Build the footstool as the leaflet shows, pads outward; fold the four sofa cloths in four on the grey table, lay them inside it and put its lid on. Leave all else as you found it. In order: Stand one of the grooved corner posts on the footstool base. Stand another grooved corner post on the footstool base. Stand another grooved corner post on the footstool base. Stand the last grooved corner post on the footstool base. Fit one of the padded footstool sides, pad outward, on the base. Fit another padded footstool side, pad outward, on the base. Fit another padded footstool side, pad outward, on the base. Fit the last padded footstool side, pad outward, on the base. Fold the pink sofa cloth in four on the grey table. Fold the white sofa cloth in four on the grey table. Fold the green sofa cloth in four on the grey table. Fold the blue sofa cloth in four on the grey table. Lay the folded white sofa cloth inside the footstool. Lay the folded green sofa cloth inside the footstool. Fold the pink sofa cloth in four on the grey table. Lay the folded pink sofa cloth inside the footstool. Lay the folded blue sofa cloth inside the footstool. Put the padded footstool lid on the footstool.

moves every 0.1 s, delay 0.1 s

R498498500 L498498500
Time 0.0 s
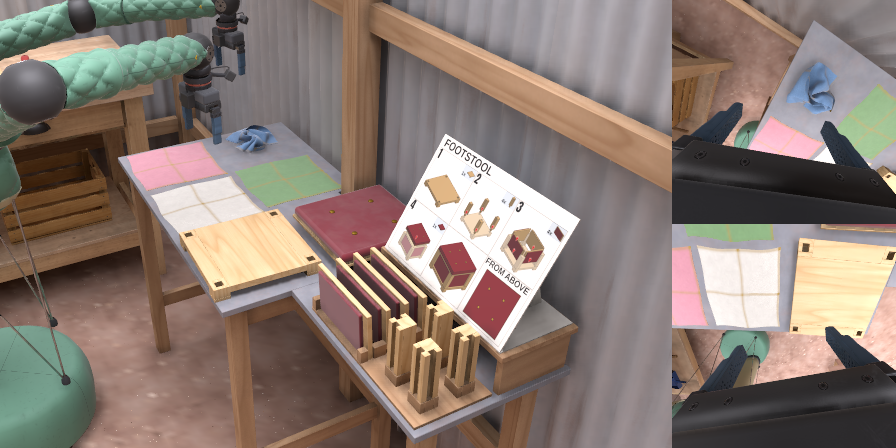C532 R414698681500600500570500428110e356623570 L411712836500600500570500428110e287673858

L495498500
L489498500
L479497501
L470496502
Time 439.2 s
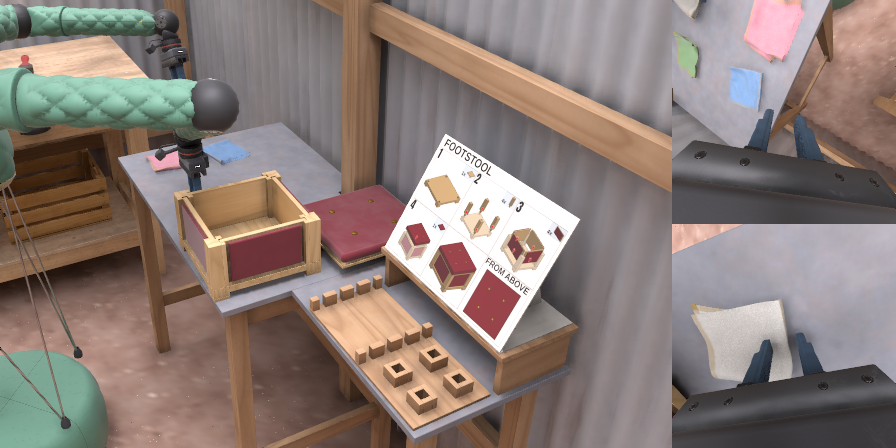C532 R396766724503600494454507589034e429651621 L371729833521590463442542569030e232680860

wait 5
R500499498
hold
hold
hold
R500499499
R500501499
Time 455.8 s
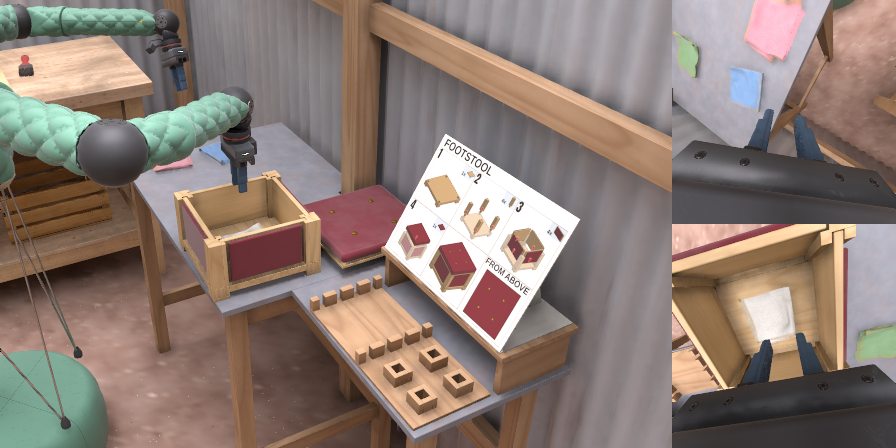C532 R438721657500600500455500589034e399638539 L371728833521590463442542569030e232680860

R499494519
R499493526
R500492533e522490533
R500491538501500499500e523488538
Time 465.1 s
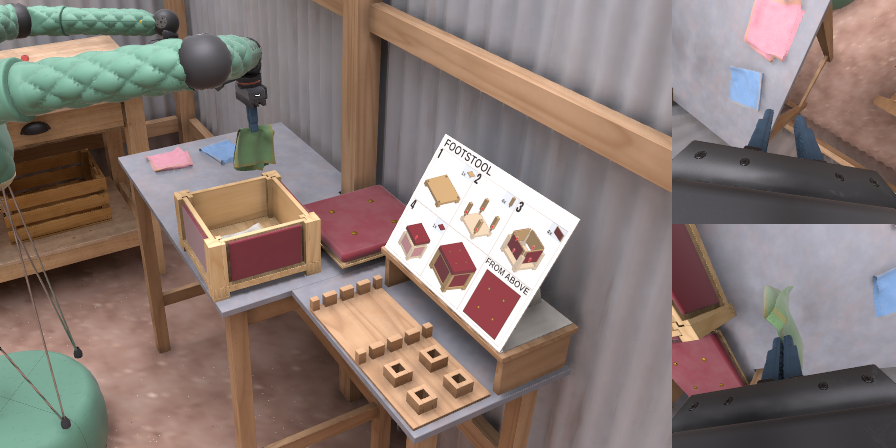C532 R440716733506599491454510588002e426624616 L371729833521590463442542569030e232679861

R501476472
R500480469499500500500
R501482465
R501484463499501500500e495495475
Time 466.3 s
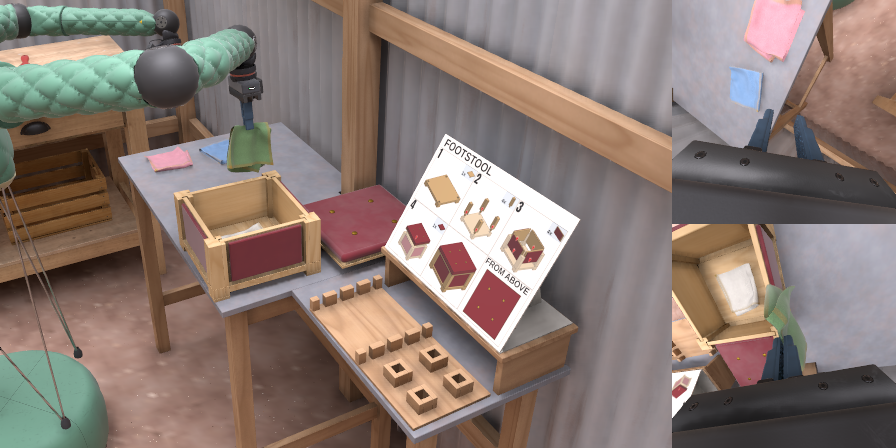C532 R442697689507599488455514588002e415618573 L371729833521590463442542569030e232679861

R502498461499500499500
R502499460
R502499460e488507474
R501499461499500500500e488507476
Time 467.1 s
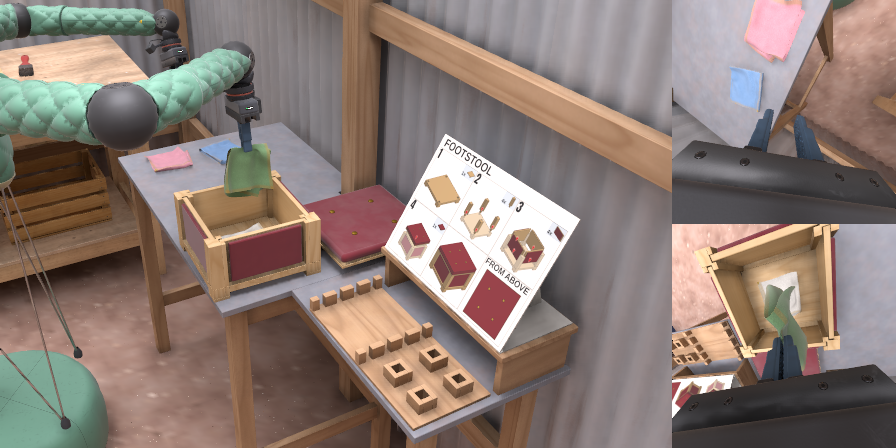C532 R444698656508599486455516588002e401626544 L371729833521590463442542569030e232679861

R504510466
R504515470
R505519473498500499500
R506524476e496508494
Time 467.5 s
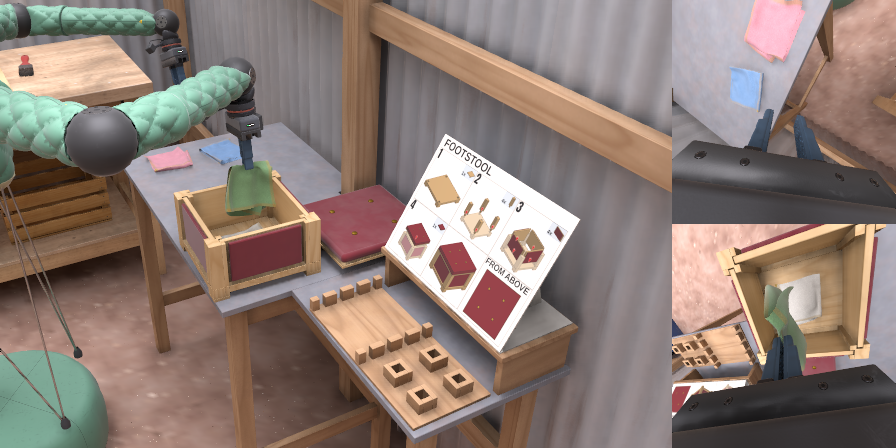C532 R446704643509598484455518588002e395633535 L371729833521590463442542569030e233679861

R505528481498500499500e499507497
R505531483e501508500
R504531487e503507502
R502528491
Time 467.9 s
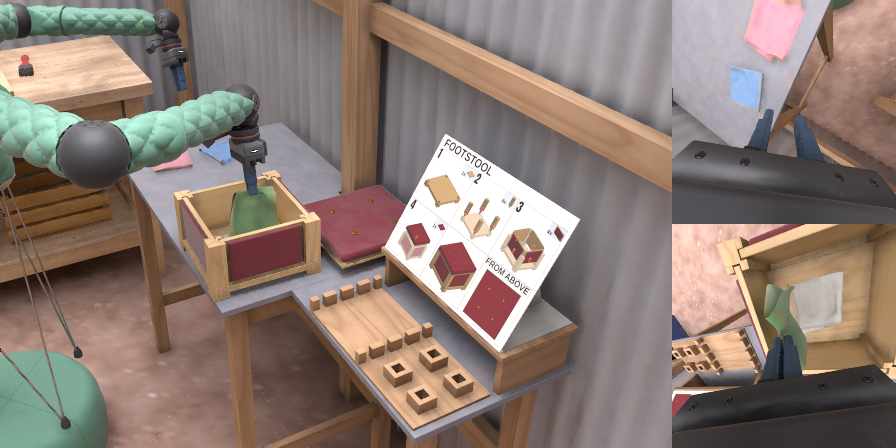C532 R449718636510598482456520587002e393637532 L371729833521590463442542569030e233680861

R501525495
R499519498e507510507
R499512499e506510506
hold
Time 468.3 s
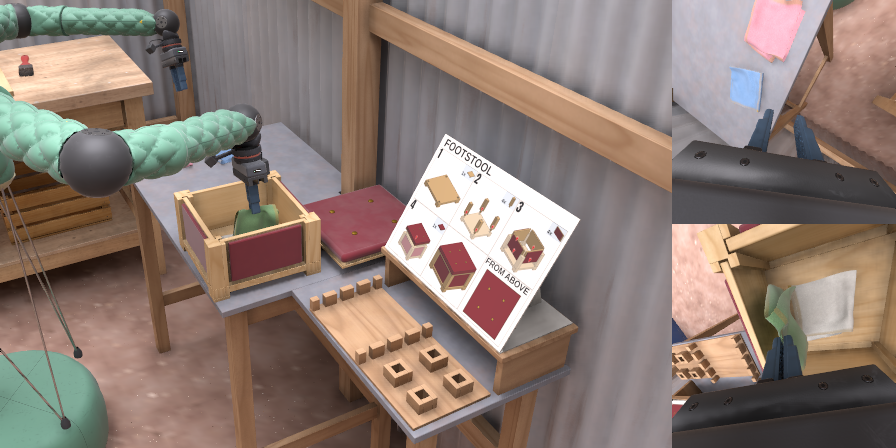C532 R449727634510598482456520587002e393641532 L371729833521590463442542569030e233680861

R499500500
hold
hold
hold
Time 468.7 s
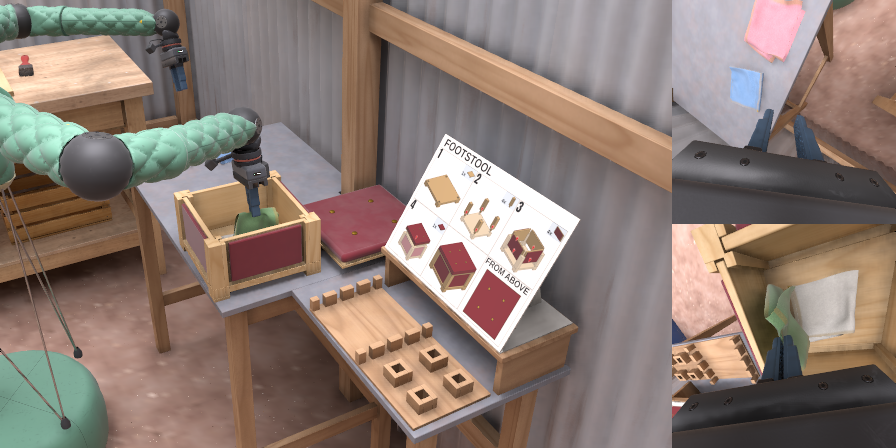C532 R449727634510598482456520587002e393641532 L371728833521590463442542569030e233680861

hold
R499498501
hold
R498498501
hold
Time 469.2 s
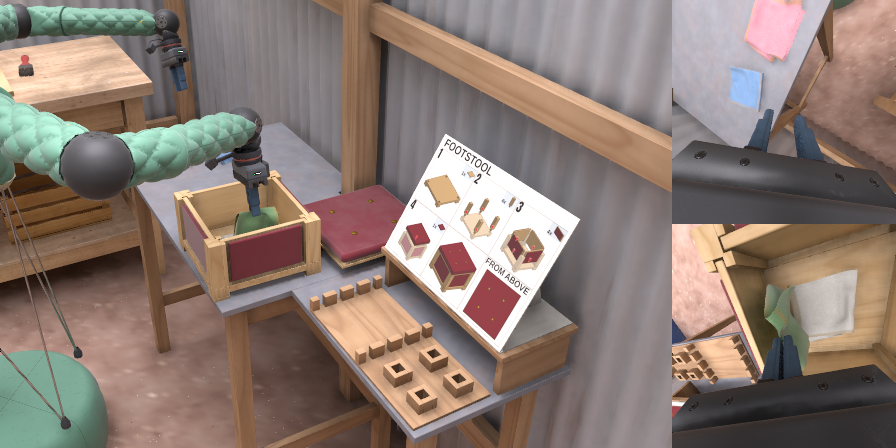C532 R449727635510598482456520587002e394641532 L371729833521590463442542569030e233680861

hold
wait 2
R499499499499500499500
R500499498498500499500
R501499497497500498500
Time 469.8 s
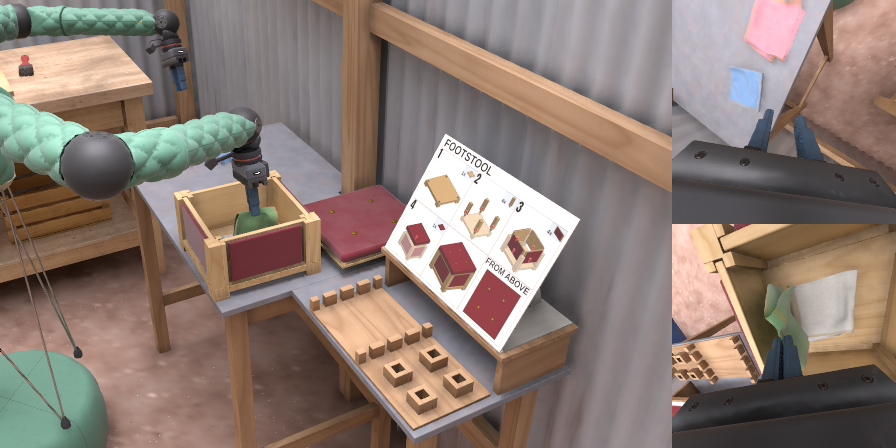C532 R449727635511598482456521587002e394641533 L371729833521590463442542569030e233680861

R502498496495501497500
R501499495494501497500
R502499495494500497500
R502499494493500496500
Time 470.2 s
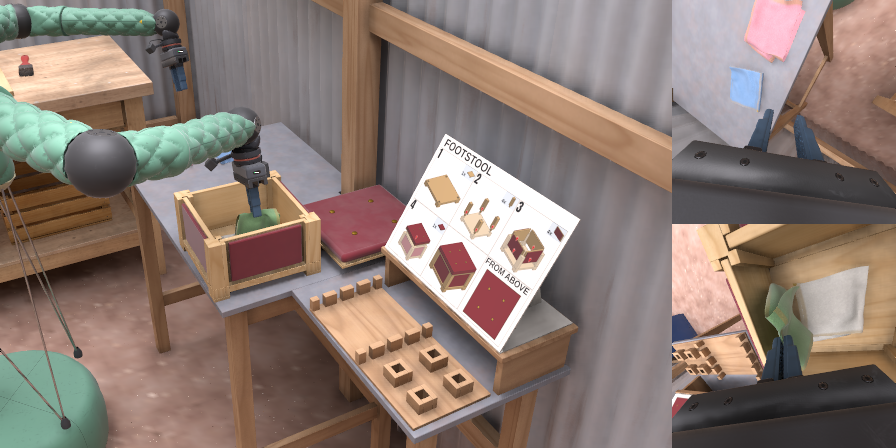C532 R450727633514596475457529586002e395640534 L371729833521590463442542569030e233680861

R502499493493500496500
R502499493493500496500
R502500494494500496500
R501503496494500497500
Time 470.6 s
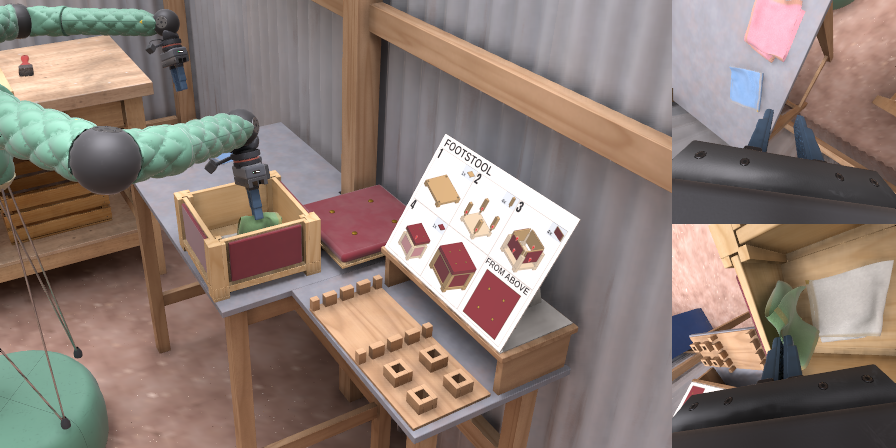C532 R452728630519592465459540582002e397640536 L371729833521590463442542569030e233680861

R499506500495500498500
R496507506497500498500
R493506511
R490504515
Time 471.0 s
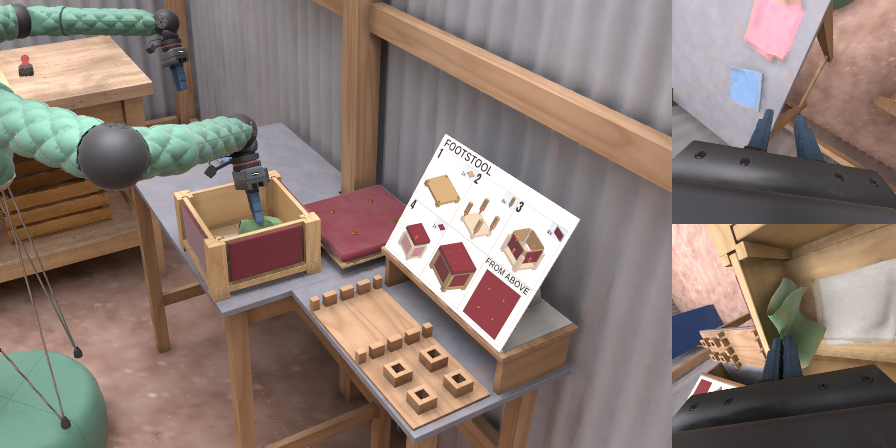C532 R451731631522589460461546580002e400640540 L371729833521590463442542569030e233680861

R489503516
R490505516501500501500e514497520
R490507516503500502500
R490509516505500503500
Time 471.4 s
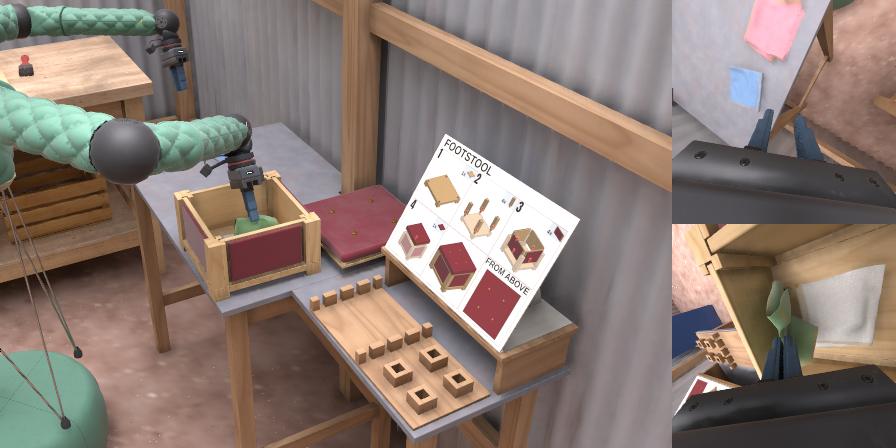C532 R448733638521590461460545580002e404639546 L371728833521590463442542569030e233679861

R490511515506500503500
R492510514506500503500
R492511512506500503500
R493512511506500503500
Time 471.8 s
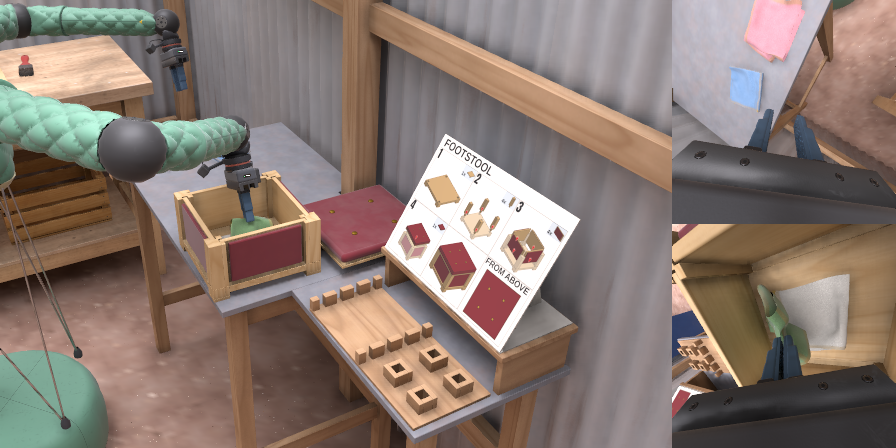C532 R444738645517593468458536583002e406641547 L371729833521590463442542569030e232680861

R493513510507500504500
R494512510507500504500
R494512510507500503500
R493513510507500503500e505505508
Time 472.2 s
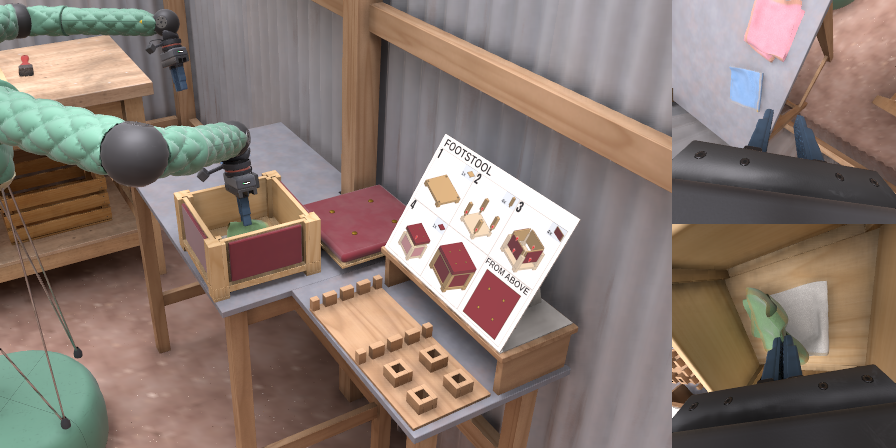C532 R442744649512597477457526586002e406644548 L371729833521590463442542569030e232680861

R494514509507500504500e504504505
R494514508507500504500e504506506
R494514508507500503500
R495513507506500503500
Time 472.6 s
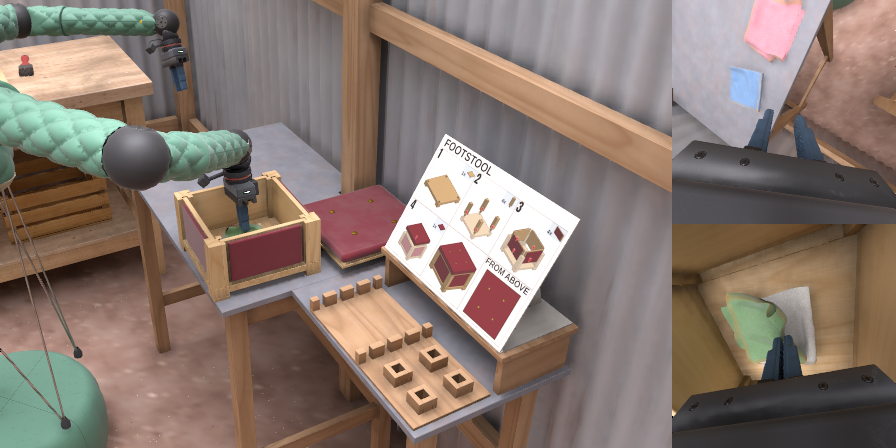C532 R439751654507599487456515588002e406646548 L371729833521590463442542569030e232680861

R496510505505500502500
R497507504503500501500
R497505502502500501500
hold
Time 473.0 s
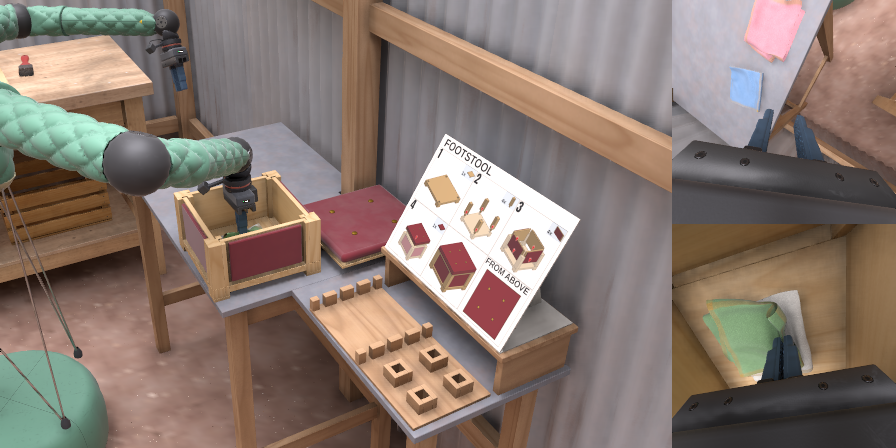C532 R438755656504600493455509589002e406648548 L371729833521590463442542569030e232680861

hold
hold
R499500500500500500518
R499499500
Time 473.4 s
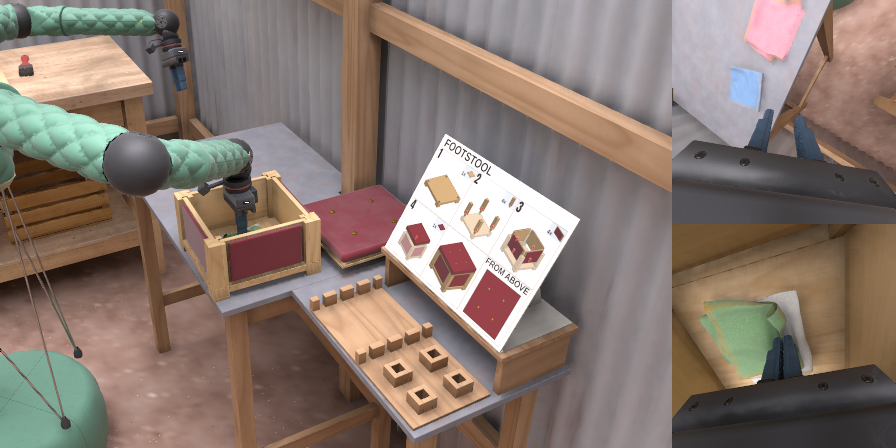C532 R438756656504600493455508589002e406648548 L371729833521590463442542569030e232680861

hold
hold
R499498499500500500514
hold
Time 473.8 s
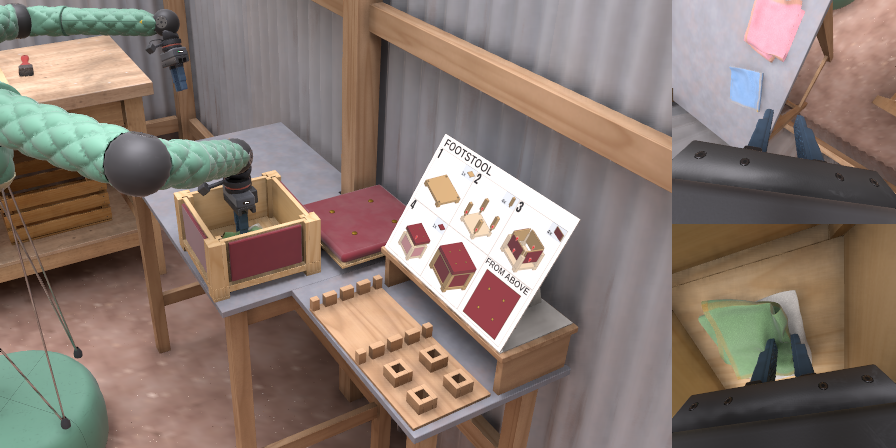C532 R438756656504600493455508589034e406648548 L371729833521590463442542569030e232680861

R499497499
R500494500501500500500
R500489500502500501500
R499483499503500502500
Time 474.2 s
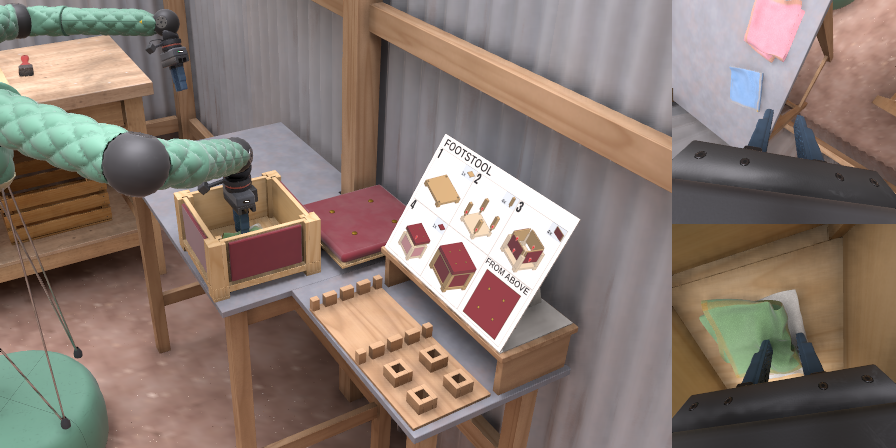C532 R438753656503600495455506589034e405648547 L371729833521590463442542569030e232680861

R500477498504500502500
R500472498504500502500e495492493
R500468498
R501466499501500501500
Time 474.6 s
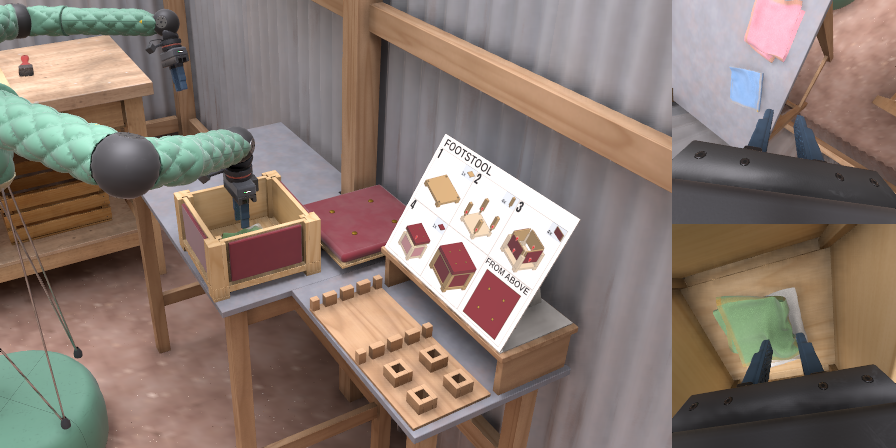C532 R438742655501600499455501589034e402645542 L371728833521590463442542569030e232679861

R501467499
R502466499
R501468498500500500500
R501471498e500492501
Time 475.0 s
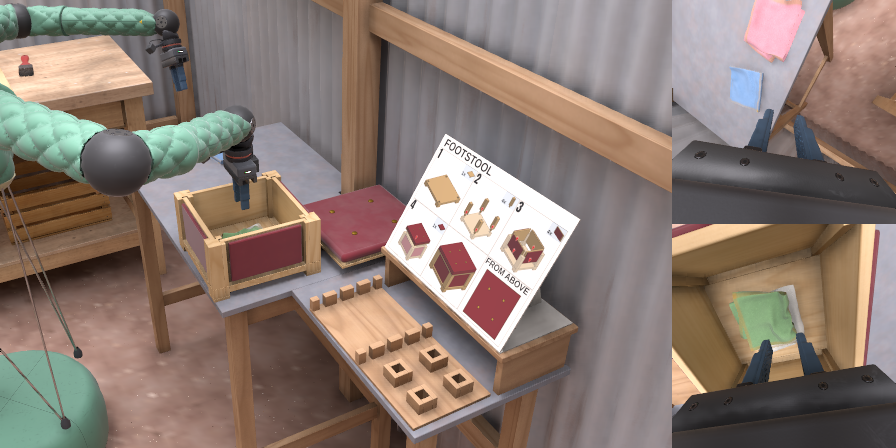C532 R439729655500600500455500589034e399642539 L371729833521590463442542569030e233680861

R500476499e502491503
R500482499
R500487500
hold
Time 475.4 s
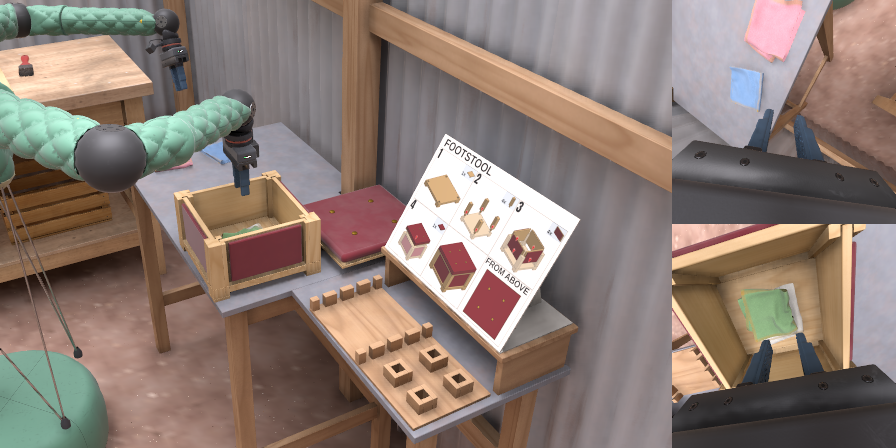C532 R440721655500600500455500589034e398640537 L371729833521590463442542569030e233679861

R499497500
hold
hold
R496497504
R493496509
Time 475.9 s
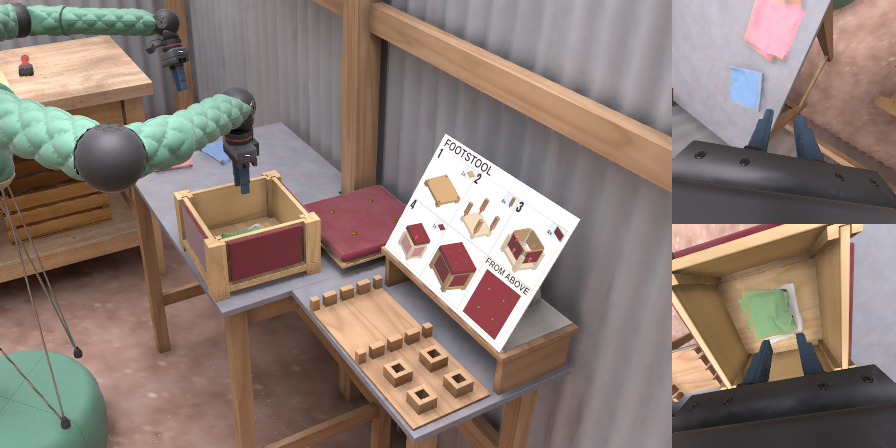C532 R439721655500600500455500589034e398640538 L371729833521590463442542569030e233679861

R490494517
R486493523
R482492530e519492527
R479491533e520490530
